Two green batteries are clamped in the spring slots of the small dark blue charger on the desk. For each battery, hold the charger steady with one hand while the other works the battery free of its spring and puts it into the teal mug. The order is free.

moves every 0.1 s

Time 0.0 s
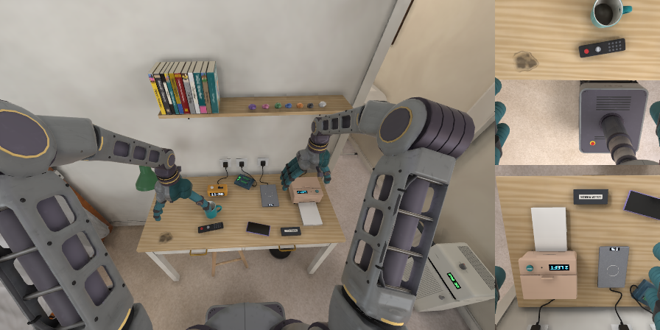C546 R582702416501600499400501496202t500381732i537616735m500616735r463616735e585553323 L425709377500600500600500504202t500620732i537383734m500383734r463383734e412542300

R500498499 L500498499
R500500499 L500500499
R500504499e499509504 L500504499e500508504
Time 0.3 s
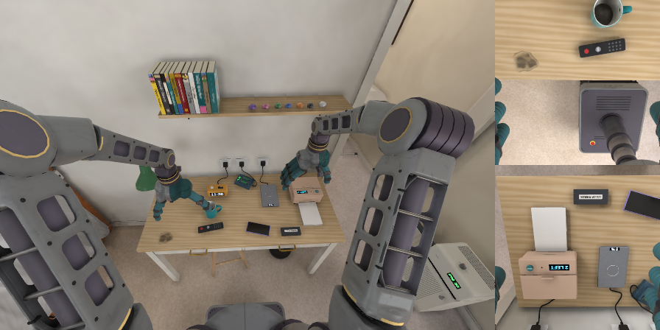C546 R582702416501600499400501496202t500381732i537616735m500616735r463616735e585553323 L425709377500600500600500504202t500620732i537383734m500383734r463383734e412542300

R500510499e499515503 L500511498e500514504
R500516498e499522503 L500517498e500521503
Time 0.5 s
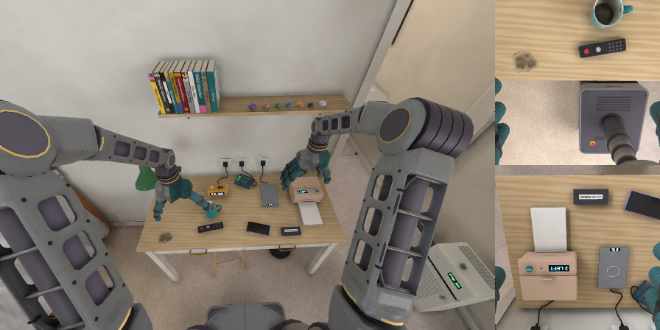C546 R582702416501600499400500496202t500381732i537616735m500616735r463616735e585554323 L425709377500600500600500504202t500620732i537383734m500383734r463383734e412543300

R500521498e500525503 L500521499e500524504
R500525498e500528505 L500525499e500527506
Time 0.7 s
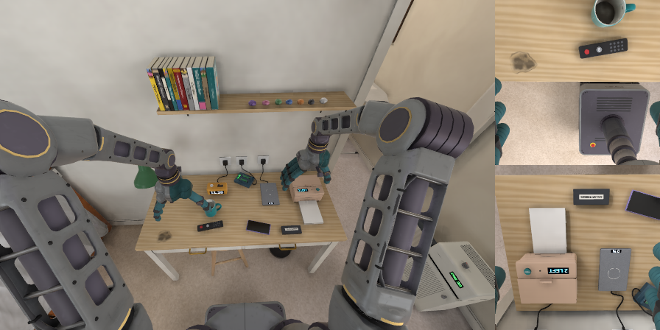C546 R582702416501600499400501496202t500381732i537616735m500616735r463616735e585553323 L425709377500600499600500504202t500620732i537383734m500383734r463383734e412542300

R500526499e500528506 L500526499e500527507
R499523500e499526505 L500524499e500525505
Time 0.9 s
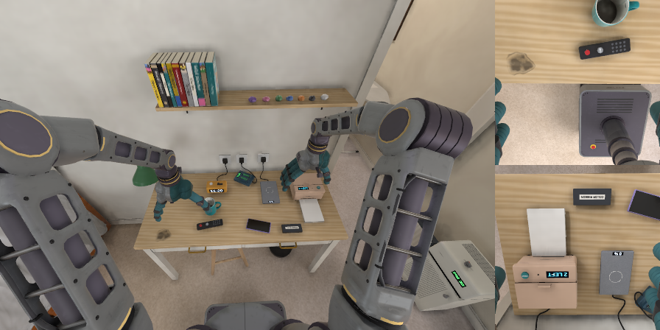C546 R582704416501600499400501496202t500381732i537616735m500616735r463616735e585554323 L425711377500600499600500504202t500620732i537383734m500383734r463383734e412542301

R499520499e499525504 L500520499e500524503
R500519499e499525503 L499519498e501524503
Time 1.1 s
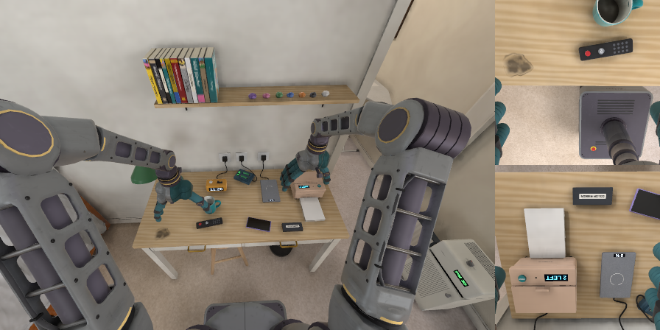C546 R582704416501600499400501496202t500381732i537616735m500616735r463616735e585554323 L425711377500600499600500504202t500620732i537383734m500383734r463383734e412542301

R500521498e500525503 L500520498e501524503
R500520499e500525503 L500520499e500524503
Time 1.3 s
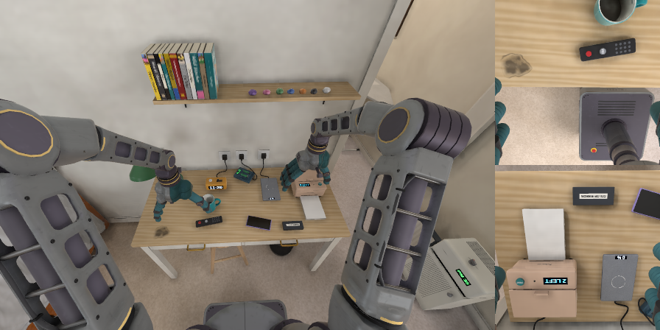C546 R582704416501600499400501496202t500381732i537616735m500616735r463616735e585555324 L425711377500600499600500504202t500620732i537383734m500383734r463383734e413543301

R500520499e499525503 L500520500e500524504
R500520499e499525503 L500521499e500524504
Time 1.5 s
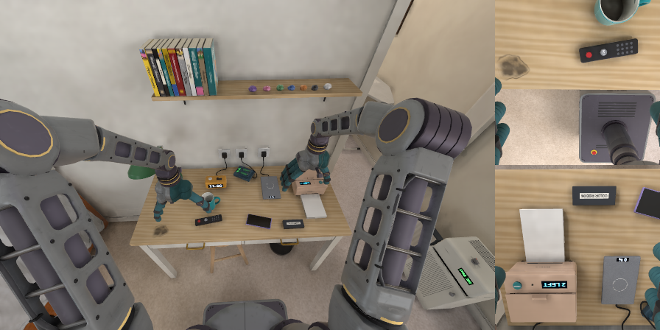C546 R582704416501600499400501496202t500381732i537616735m500616735r463616735e585554323 L425711377500600499600500504202t500620732i537383734m500383734r463383734e412542301

R500521499e499525504 L500521499e500524504
R500520499e500525504 L500520499e500524504
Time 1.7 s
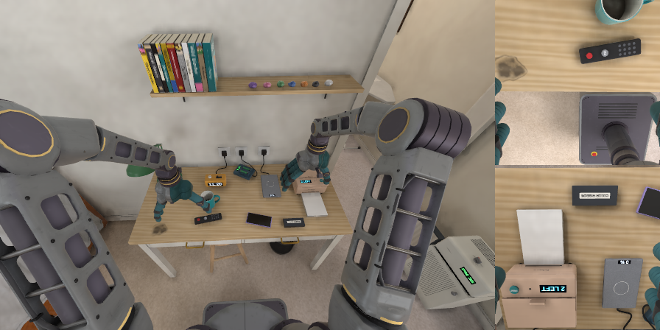C546 R582704416501600499400500496202t500381732i537616735m500616735r463616735e585555324 L425711377500600499600500504202t500620732i537383734m500383734r463383734e413543301

R500519499e500524503 L500519499e500523503
R500518499e500524503 L500519499e500523503
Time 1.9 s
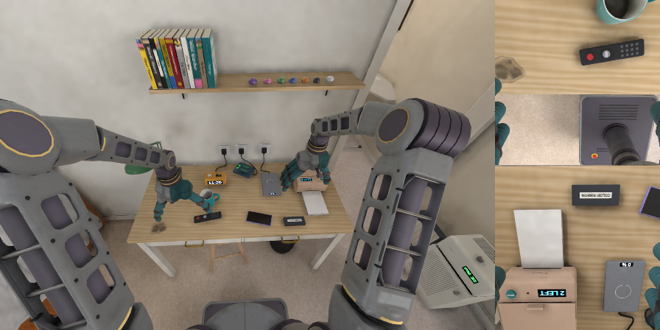C546 R582704416501600499400501496202t500381732i537616735m500616735r463616735e585554324 L425711377500600499600500504202t500620732i537383734m500383734r463383734e412542301

R500518499e499524503 L500519499e500523503
R500519499e499524503 L500519499e500523503
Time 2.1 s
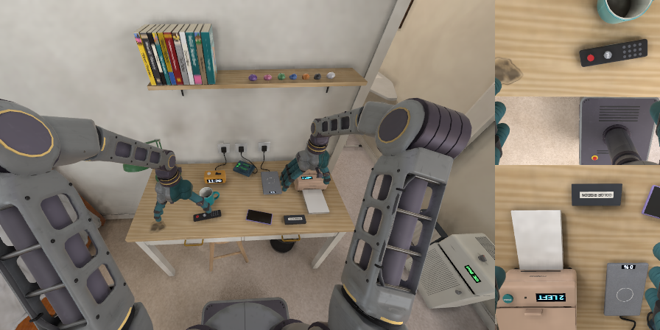C546 R582704416501600499400501496202t500381732i537616735m500616735r463616735e585554324 L425711377500600499600500504202t500620732i537383734m500383734r463383734e412542301

R500519499e499524503 L500519499e500523503
R500518499e499524502 L500518499e500523502
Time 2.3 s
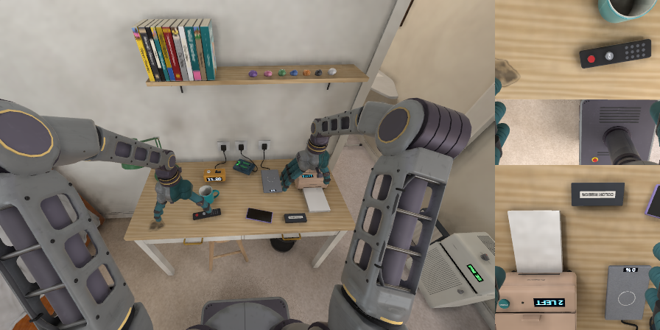C546 R582704416501600499400501496202t500381732i537616735m500616735r463616735e585554324 L425711377500600499600500504202t500620732i537383734m500383734r463383734e412542301

R500514499e499523501 L500514499e500522499
R500508499e500517501 L500508499e500516500
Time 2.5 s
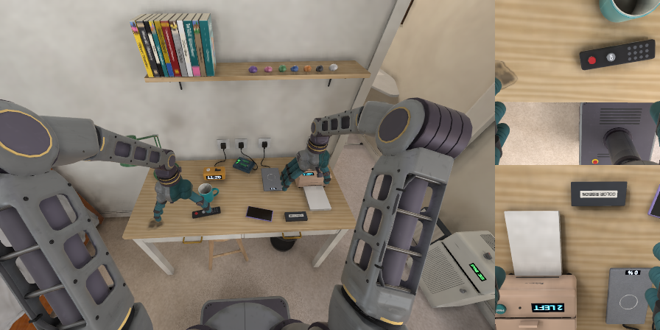C546 R582703416501600499400500496202t500381732i537616735m500616735r463616735e585553323 L425710377500600499600500504202t500620732i537383734m500383734r463383734e412542300

R500502499
L500499499
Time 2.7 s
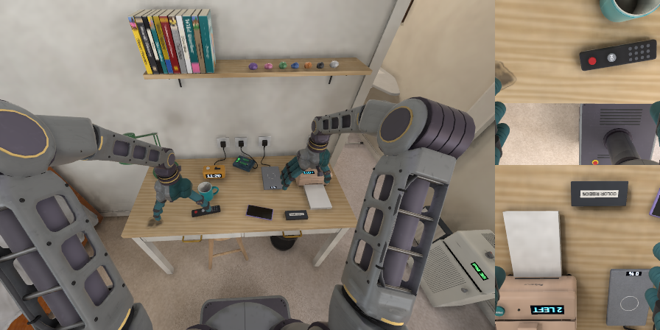C546 R582701416501600500400501496202t500381732i537616735m500616735r463616735e585553323 L425708377500600500600500504202t500620732i537383734m500383734r463383734e412541299

hold
hold
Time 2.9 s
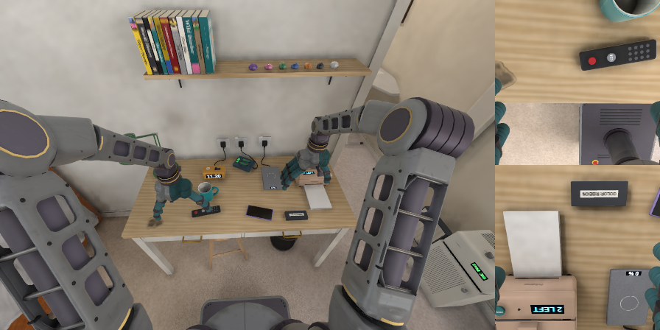C546 R582702417501600499400501496202t500381732i537616735m500616735r463616735e585553323 L425709377500600500600500504202t500620732i537383734m500383734r463383734e412542300

hold
Lt500498501i500501501m500501501r500501501
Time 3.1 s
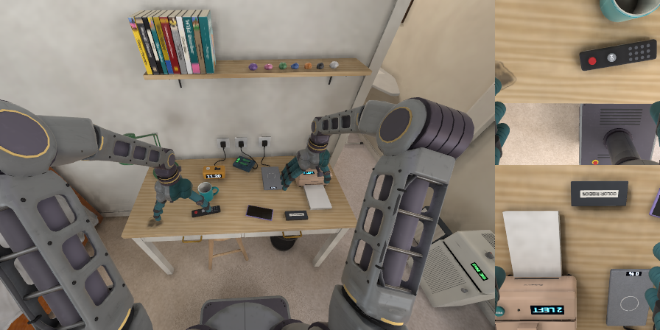C546 R582702416501600499400501496202t500381732i537616735m500616735r463616735e585553323 L425709377500600499600500504202t500620732i537383734m500383734r463383734e412542300

Lt500467512i500517507m500517507r500517507
Lt500413517i500540514m500540514r500540514
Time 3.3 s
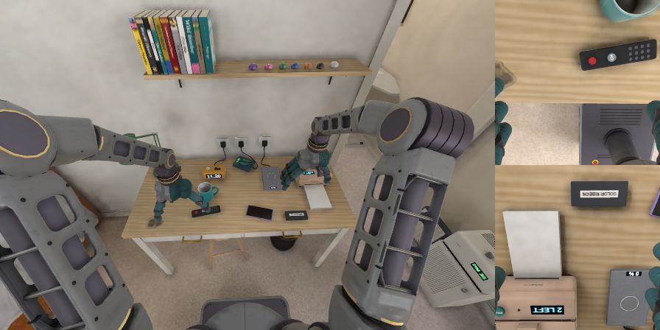C546 R582702416501600499400501496202t500381732i537616735m500616735r463616735e585553323 L425709377500600499600500504188t500607738i537391738m500391738r463391738e412542300

Lt500366501i500573515m500573515r500573515
Lt500350471i500587508m500587508r500587508
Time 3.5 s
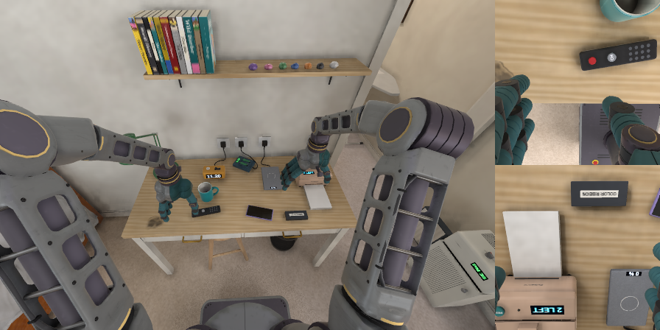C546 R582702416501600499400501496202t500381732i537616735m500616735r463616735e585553323 L425709377500600499600500504067t500529748i537433750m500433750r463433750e412542300

Lt500382457i500561502m500561502r500561502
Lt500431463i500531499m500531499r500531499
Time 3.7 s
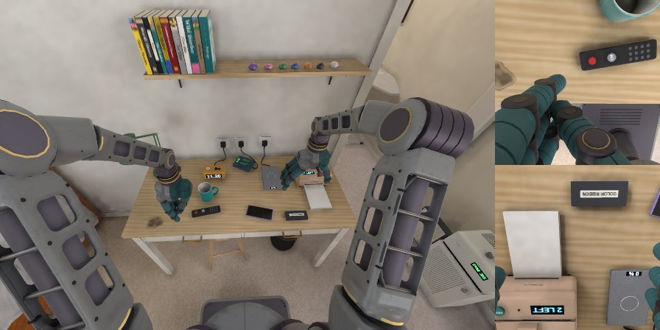C546 R582702416501600499400501496202t500381732i537616735m500616735r463616735e585553323 L425709377500600499600500504000t500473732i537475750m500454752r463475750e412542300

Lt500469480i500508499m500521498r500508499
Lt500483487i500507494m500534492r500507494
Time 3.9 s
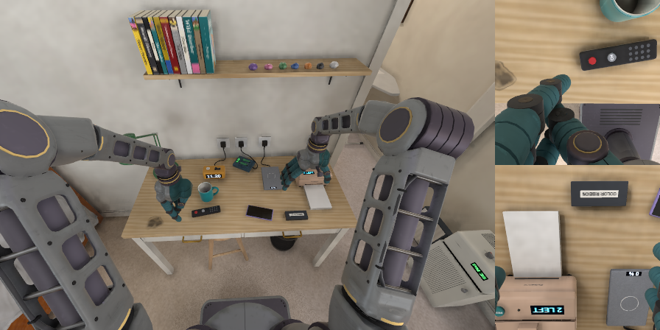C546 R582702416501600499400501496202t500381732i537616735m500616735r463616735e585553323 L425709377500600499600500504000t500467729i537479750m500447752r463479750e412542300

Lt500501495i500512473m500542472r500512473
Lt500522500i500507443m500537442r500507443
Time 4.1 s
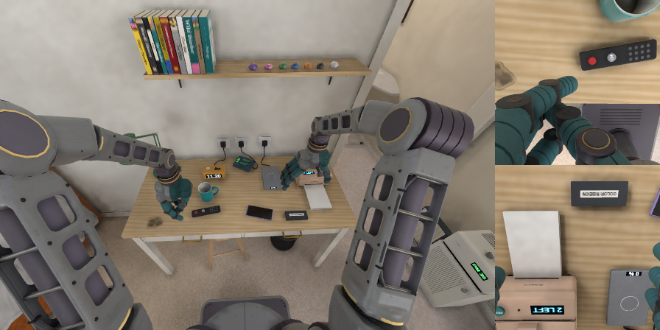C546 R582702416501600499400501496202t500381732i537616735m500616735r463616735e585553323 L425709377500600499600500504000t500468727i537492734m500453745r463492734e412542300

Lt500534502i500496433m500529429r500496433
Lt500538509i500490455m500527441r500490455
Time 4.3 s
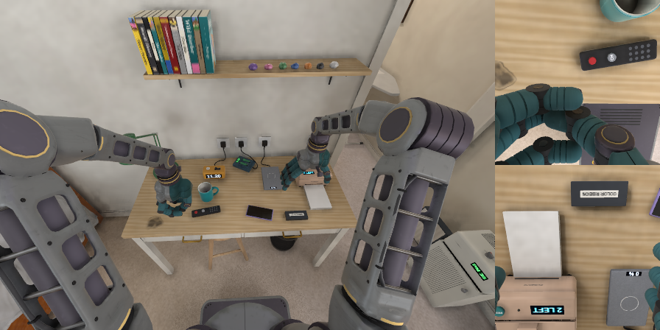C546 R582702416501600499400501496202t500381732i537616735m500616735r463616735e585553323 L425709377500600499600500504000t500482723i537491686m500461711r463491686e412542300

Lt500527510i500490478m500526451r500490478
Lt500512503i500494493m500504483r500494493
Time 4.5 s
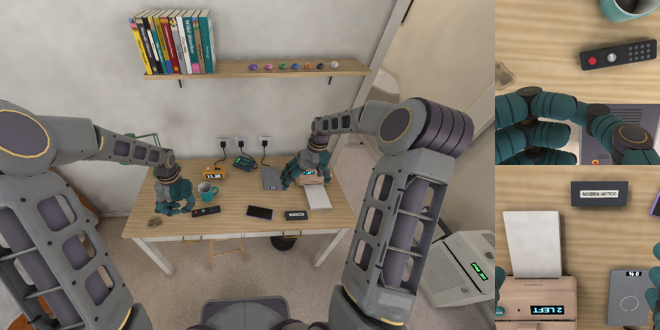C546 R582702416501600499400501496202t500381732i537616735m500616735r463616735e585553323 L425709377500600499600500504000t500499730i537485676m500479679r463485676e412542300

Lm500500493
Ri500501500r500501500 Lt500503502i500498498m500502496r500498498
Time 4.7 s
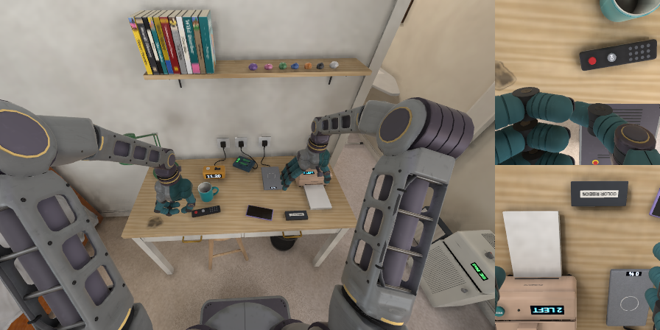C546 R582702416501600499400501496202t500381732i537616735m500616735r463616735e585553323 L425709377500600499600500504000t500502730i537483674m500479676r463483674e412542300

Ri500510496r500510496
Ri500522490r500522490 Lt500499501
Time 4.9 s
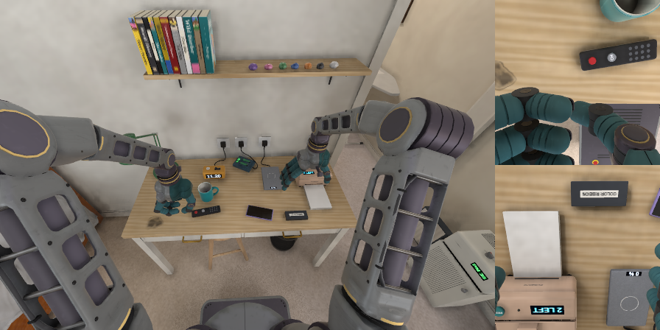C546 R582702416501600499400501496202t500381732i537621733m500616735r463621733e585553323 L425709377500600499600500504000t500502731i537482673m500480674r463482673e412542300

Ri500534481r500534481 Lm500501499
Ri500538476r500538476 Lm500501499
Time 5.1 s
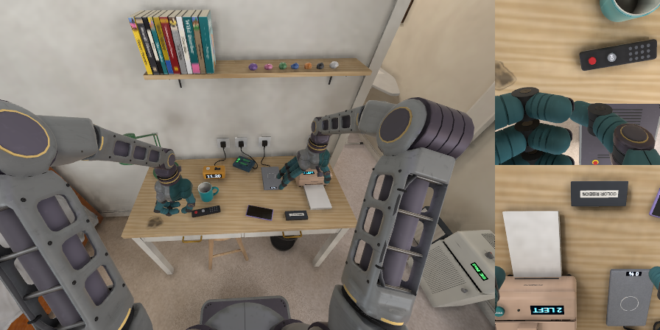C546 R582702416500600499400500496202t500381732i537636726m500616735r463636726e585553323 L425709377500600499600500504000t500502731i537482673m500480674r463482673e412542300

hold
Ri500515489r500515489 Lt500499500
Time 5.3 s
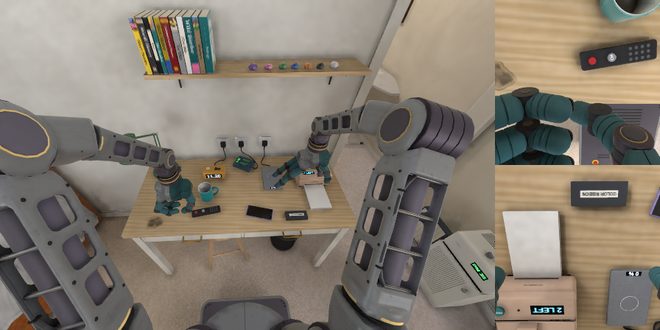C546 R582702416500600499400500496202t500380732i537661709m500616735r463661709e585553323 L425709377500600499600500504000t500501731i537482673m500481674r463482673e412542300

Lm500501500
hold
R496499497t500504500m500497500 L502497502
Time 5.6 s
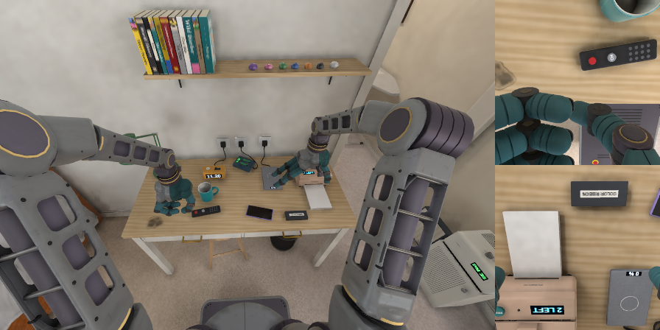C546 R582702416500600499400500496202t500381732i537664707m500616735r463664707e585553323 L425709377500600499600500504000t500501731i537482673m500481674r463482673e412542300

R482500489t500509500m500491500 L511491514502500499500
R465501481t500512500m500489500 L521485527504501498500
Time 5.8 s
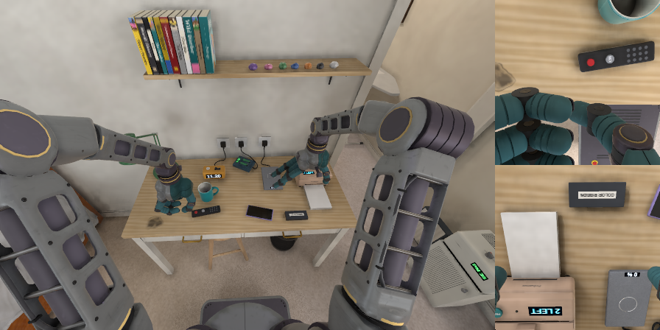C546 R579702415500600499400500496200t500384732i537664707m500612735r463664707e584552322 L427708379501600500600499505000t500500731i537482673m500482674r463482673e413542300

R453501474t500511500m500489500 L527481537506501497500
R448501474500498500500t500508499m500489499 L530481541507502497500
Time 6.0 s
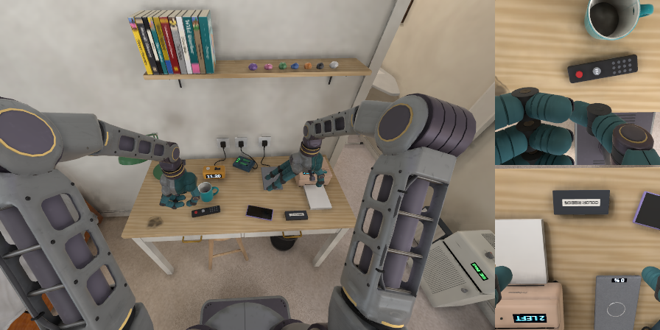C546 R570703410501600500400501496184t500392732i537664707m500605735r463664707e581549320 L432704387503600504600497504000t500500731i537482673m500482674r463482673e414542302

R448502481501493499500t500506500m500489500 L532482544507502496500
R452502492501488499500t500506500m500489500 L532484545507502496500
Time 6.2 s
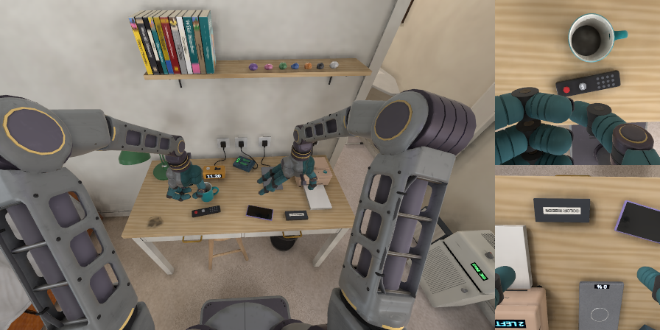C546 R560704406501600501400502492173t500396732i537664707m500597735r463664707e577547319 L439701396505600508600495502000t500500731i537482673m500482674r463482673e416543305

R463501506502484499500t500507500m500488500 L532487546507501496500
R474500516502481499500t500508500m500489500 L532490546508501496500
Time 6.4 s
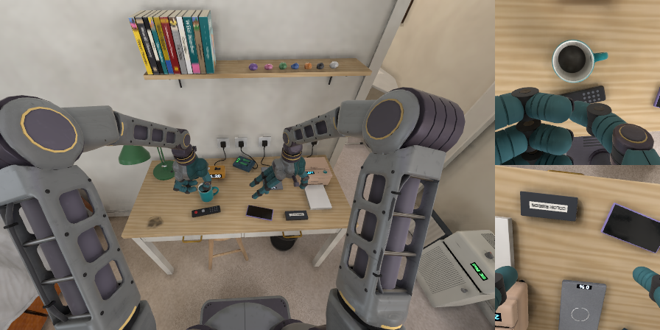C546 R551704407503600503402503481163t500400732i537664707m500591735r463664707e573547320 L446698406508599511600492501000t500500731i537482673m500482674r463482673e419545308

R482500521503480499500t500508500m500489500 L533493546508502495500e504515521
R484499522503480499500t500508500m500488500 L532495546508502495500e503518523
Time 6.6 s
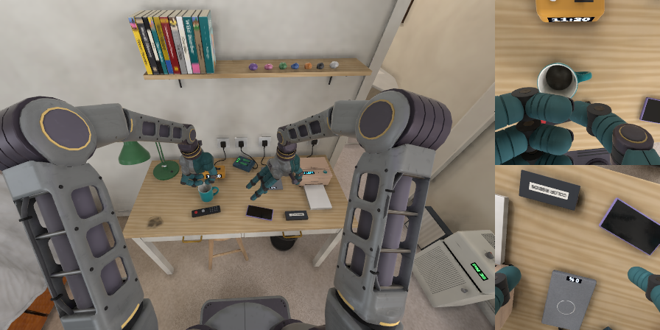C546 R547705412504600505406505467151t500405732i537664707m500584735r463664707e571549323 L452697415511598515599489499000t500500731i537482673m500482674r463482673e420548312

R484500521504481500500t500508500m500488500 L530498547508502495500e504520525
R483499522505481500500t500509500m500488500 L530500547508502495500e506522526
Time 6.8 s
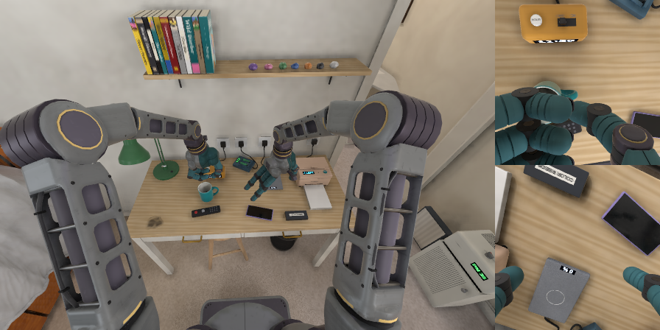C546 R544705416503600507411506454140t500409732i537664707m500577735r463664707e571551325 L459697425514597519599486497000t500500731i537482673m500482674r463482673e421551317

R484500522505481500500t500509500m500488500 L530501547508502495500e506524527
R483500522505481500500t500510500m500488500 L530502547508502495500e506526527
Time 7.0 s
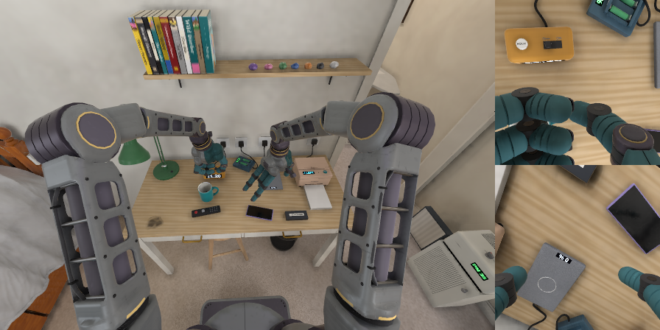C546 R540705421503599510419508442128t500414732i537664707m500570735r463664707e570553327 L465697435517596522599483495000t500500731i537482673m500482674r463482673e423556323

R482501523505481501500t500510499m500488500 L529503547508502495500e507528527
R479504525506481501500t500510499m500488500 L530505547508502495500e508530528
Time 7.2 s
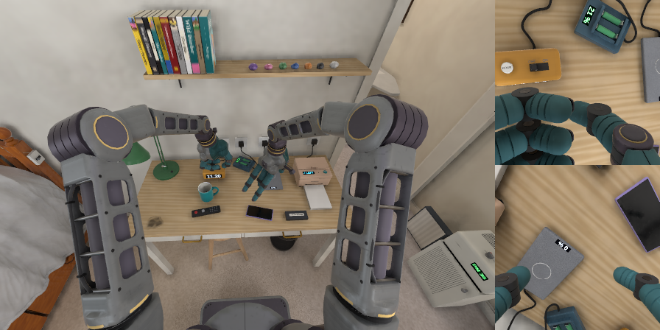C546 R536706426501599513428510431116t500419732i537664707m500563735r463664707e571555329 L471698445520594526598481493000t500500731i537482673m500482674r463482673e425562328

R476509529506482502500t500510500m500488500 L529508548508502496500e509534529
R471515533505483502500t500510500m500488496 L528511547508502496500
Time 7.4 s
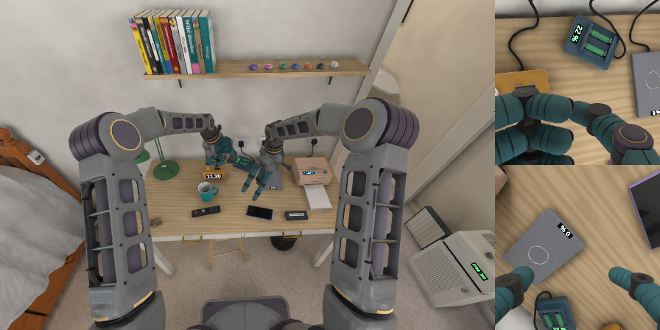C546 R532708432498599516438511422103t500424732i537664707m500556735r463664707e570559333 L478700455523593529597478491000t500500731i537482673m500482674r463482673e427568334

R468521534504485502500t500510500m500488489 L526515545507501496500
R467525532504488501500t500511500m500489484 L524517543507501496500
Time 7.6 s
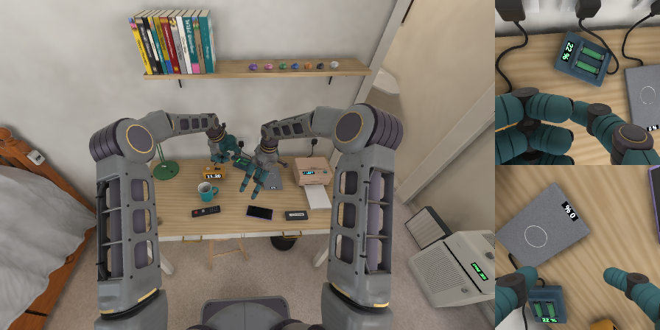C546 R525712439495598517448512416089t500430732i537664707m500547731r463664707e569565338 L483703464526591531597476489000t500500731i537482673m500482674r463482673e430576340

R471524527504492501500t500512500m500488480 L520518537506501497500
R475521522504495501500t500512500m500489486 L515517530505501497500
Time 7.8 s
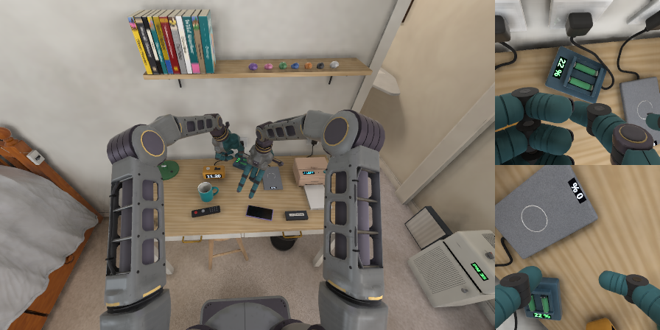C546 R520716444494598517452513413079t500434732i537664707m500541722r463664707e565572343 L487706470528590532596475487000t500500731i537482673m500482674r463482673e433584345

R481516517503497501500t500512500m500490492 L512513523505500498500
R486512512503498501500t500512494m500491498 L508510517504500498500
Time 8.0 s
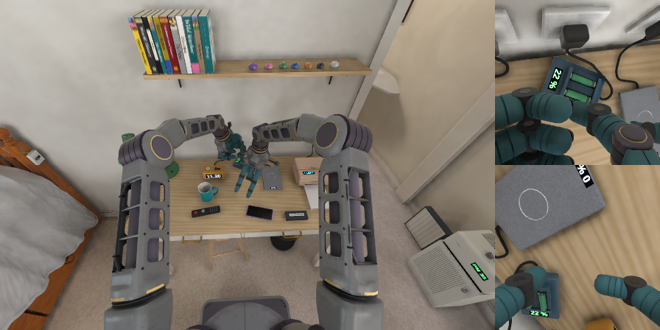C546 R515722449493598518456513411062t500443732i537664707m500533711r463664707e563577347 L491711477530589534595474486000t500500731i537482673m500482674r463482673e435590348

R493505506t500512487m500489499 L505505508
R498500501502500501500t500511483m500495500 L500501502
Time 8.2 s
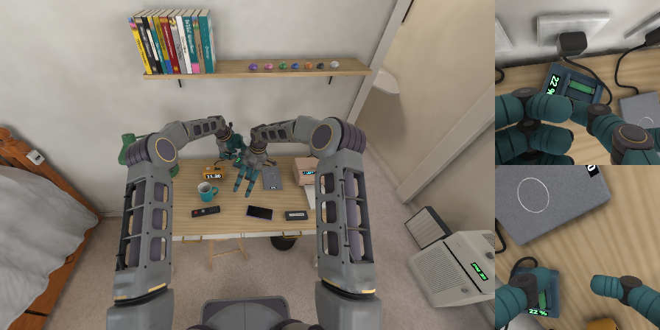C546 R513724451493598519457514411048t500451727i537664707m500527711r463664707e562579348 L492712480531589534595473485000t500500731i537482673m500482674r463482673e436593349

Rt500512481m500495500
Rt500511487m500497500
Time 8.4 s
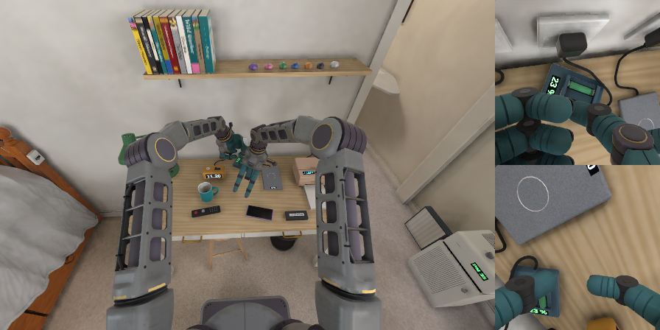C546 R513723451492598520456515411037t500459715i537664707m500524711r463664707e562579348 L492712480531588536595473485000t500500731i537482673m500482674r463482673e435592349

Rt500509493
Rt500506498
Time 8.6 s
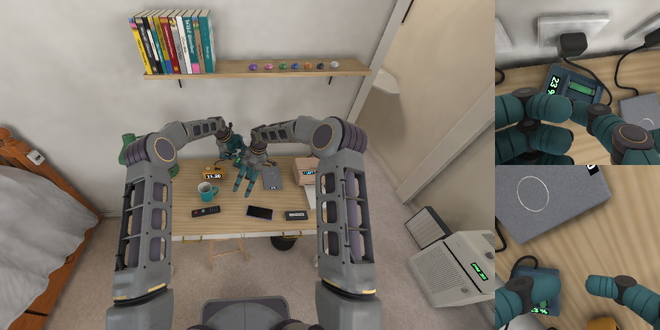C546 R513723451492598520456515411030t500464709i537664707m500522710r463664707e562579348 L492712480531588536595473485000t500500731i537482673m500482674r463482673e435592349

Rt500505500 L500498499
R500497498t500504500 L500497498
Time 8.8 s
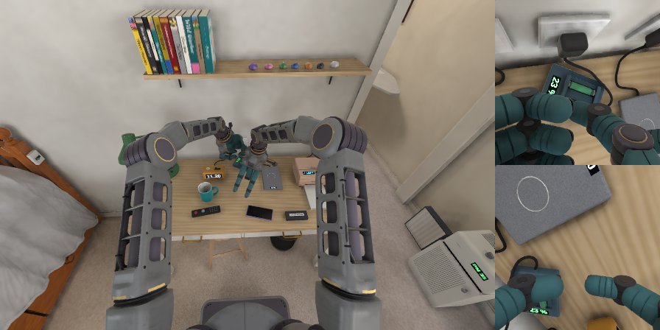C546 R513723451492598520456515411025t500468707i537664707m500521710r463664707e562579348 L492712480531588536595473485000t500500731i537482673m500482674r463482673e435592349

Rt500507500
hold
